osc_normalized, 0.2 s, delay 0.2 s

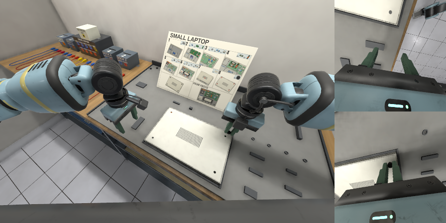R 439 -255 68, 0 0 -100, -51 -86 0, 13. L 463 146 96, 0 0 -100, -85 52 0, 65. Base. Head -1 50. Camera 202 -1 476, 64 -1 -77, -2 -100 0

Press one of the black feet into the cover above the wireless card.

[0.000, 0.003, -0.004, 0.000, 0.000, 0.000, 1.00, 0.000, 0.000, 0.000, 0.000, 0.000, 0.000, -0.17, 0.000, 0.000, 0.000, 0.000, 0.000]
